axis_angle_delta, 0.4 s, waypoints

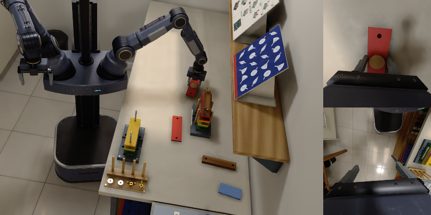R 391 -211 382, 0 0 -100, 0 100 0, 110. L 50 661 25, 0 0 -100, 42 91 0, 55. Base. Camera 1623 23 1535, -66 19 -72, 15 98 13

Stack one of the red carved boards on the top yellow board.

right position: 0.0 -0.1 0.0; rotation: 0.85 0.53 -0.02 0.1
left position: 9.3 -9.4 5.8; rotation: -0.10 -0.04 0.99 2.5; gripper: 4.0
